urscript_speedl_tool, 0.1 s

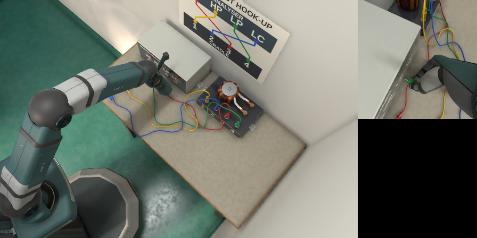R -88 1042 555, -19 73 66, 52 64 -56, 2, tips 15 34 125, 16 58 126, 7 44 65. Camera 1087, -1 94 35, 100 2 0

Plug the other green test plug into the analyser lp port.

speedl(in_tool([0.022, -0.001, 0.004, 0.00, 0.00, 0.00]), a=5)
rq_move(255)
set_thumb([0.000, 0.000, 0.000])
set_index([0.000, 0.000, 0.000])
set_middle([0.000, 0.000, 0.000])
